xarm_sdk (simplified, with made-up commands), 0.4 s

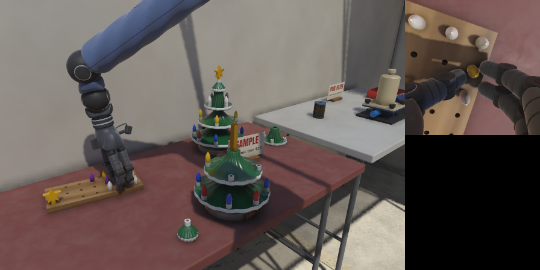R 836 -487 783, -18 0 -98, -85 50 16, 16, tips 0 -20 176, 15 18 178, -15 19 178. Base. Camera 337 239 1268, 28 -89 -37, -95 -30 0
arm.set_servo_cartesian([835.7, -487.1, 783.3, 171.0, -5.2, -119.9])
arm.set_gripper_position(87)
arm.move_thumb(0.0, -19.6, 175.9)
arm.move_index(15.2, 18.4, 177.9)
arm.move_middle(-15.2, 18.7, 177.6)
base.move(0.0, 0.0, 0.0)

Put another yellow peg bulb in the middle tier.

arm.set_servo_cartesian([834.9, -487.4, 780.9, 171.0, -5.2, -119.9])
arm.set_gripper_position(20)
arm.move_thumb(0.0, -14.1, 174.6)
arm.move_index(15.2, 13.3, 176.8)
arm.move_middle(-15.2, 13.7, 176.4)
base.move(-0.1, 0.0, 0.0)
